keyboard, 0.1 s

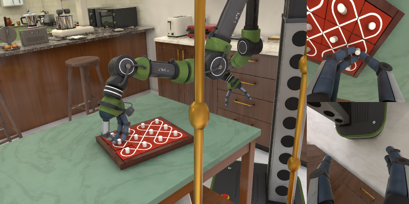R 494 682 1644, 17 90 -41, -93 28 23, 126, tips 0 -75 146, 12 74 147, -12 74 147. L -149 438 807, 3 100 4, -62 5 -78, 2, tips 0 11 145, 12 -13 147, -12 -5 145. Base. Camera 1293, -3 36 93, 100 7 0

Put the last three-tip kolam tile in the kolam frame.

L> x2
